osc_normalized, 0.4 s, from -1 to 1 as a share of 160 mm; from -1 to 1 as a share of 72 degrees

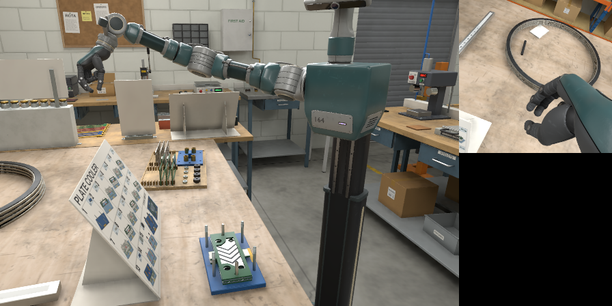R 555 -601 408, 8 36 -93, 80 -57 -15, 13, tips 15 33 124, 24 61 126, 6 61 125, -10 40 66, -21 39 60. Base. Camera 1010 478 545, -67 -67 -32, -71 71 0

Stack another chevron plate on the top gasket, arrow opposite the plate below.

[-0.043, -0.066, 0.000, -0.006, -0.006, -0.007, 0.74, 0.000, 0.000, 0.000, 0.000, 0.000, 0.000, 0.000, 0.000, 0.000, 0.000, 0.000, 0.000, 0.000, 0.000, 0.000, 0.000, 0.000, 0.000]
